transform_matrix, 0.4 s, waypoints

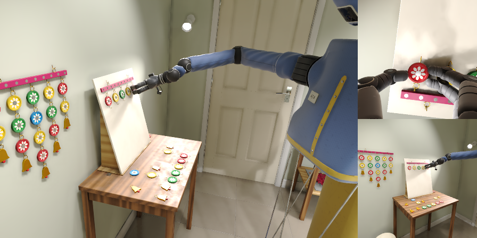R 921 -617 383, 88 -28 -38, 27 96 -9, 40, tips 0 -31 158, 15 32 161, -15 30 160. Base. Camera 770 806 720, -9 -93 -35, -100 7 6
matrix: -0.395 0.269 0.879 0.921 0.024 0.959 -0.282 -0.617 -0.919 -0.090 -0.385 0.383; gripper: 0.040; thumb: 0.000 -0.031 0.158; index: 0.015 0.032 0.161; middle: -0.015 0.030 0.160
base: 0.000 0.000 0.000

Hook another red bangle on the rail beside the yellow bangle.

matrix: -0.399 0.268 0.877 0.904 0.025 0.959 -0.282 -0.610 -0.917 -0.091 -0.389 0.386; gripper: 0.047; thumb: 0.000 -0.035 0.158; index: 0.015 0.035 0.161; middle: -0.015 0.034 0.160
